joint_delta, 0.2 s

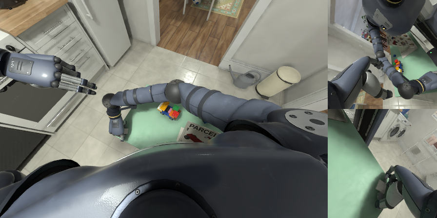R joints 54 -16 -96 58 95 -79 -98, 280 184 3, 0 0 -100, -98 18 0, 28, tips 16 17 107, 16 77 108, 6 44 74, -10 40 66, -22 39 60. L joints 55 79 -41 125 136 -72 -75, 349 202 363, 18 -33 -93, 40 89 -24, 78, tips 15 0 124, 24 -93 126, 7 -94 126, -10 -40 66, -21 -39 59. Torso joints 708. Base. Head -13 67. Camera 107 -12 655, 38 -8 -92, -22 -98 0

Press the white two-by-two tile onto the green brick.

R507497482493517513493499t500500500i500500500m501500500r500500500l500500499 L500500500500500500500499t500500500i500500500m500500500r500500500l500500500 B500500500
